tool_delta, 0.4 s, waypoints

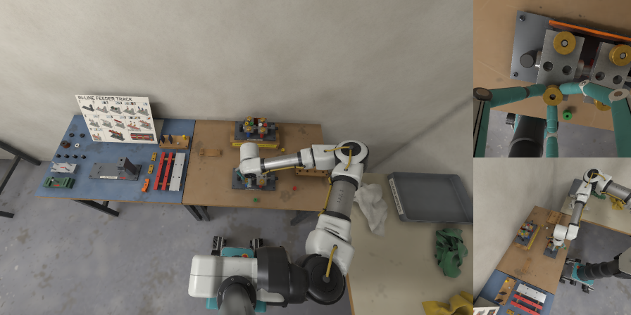R 52 1061 407, 0 100 -2, 93 -1 -36, 22, tips 0 -16 199, 15 9 199, -16 9 199. Base. Camera 1168, 0 89 45, 100 0 0

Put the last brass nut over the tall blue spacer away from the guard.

R500501501500500520485t500515495i479487492m521488492 B500500500
